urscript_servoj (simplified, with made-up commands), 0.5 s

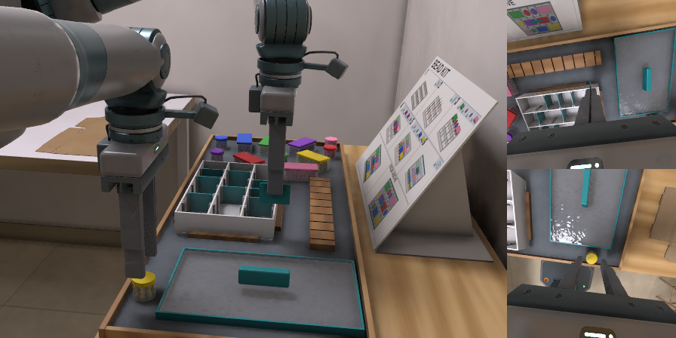R joints 99 45 -101 136 -89 82 -93, 431 -185 857, 0 0 -100, 5 -100 0, 45. L joints 112 15 -115 99 -72 69 -101, 582 25 889, 1 0 -100, 5 -100 0, 1. Torso joints 603. Camera 658 -803 1228, -13 93 -35, 99 15 4
right: servoj([1.7223, 0.7840, -1.7562, 2.3654, -1.5563, 1.4357, -1.6170])
right: rq_move(164)
left: servoj([1.9506, 0.2699, -2.0100, 1.7317, -1.2525, 1.2029, -1.7673])
left: rq_move(253)
set_torso([0.603])

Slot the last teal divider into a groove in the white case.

right: servoj([1.7212, 0.7834, -1.7571, 2.3637, -1.5577, 1.4358, -1.6179])
left: servoj([1.9988, 0.3273, -2.0381, 2.0111, -1.3150, 1.1252, -1.5603])
left: rq_move(255)
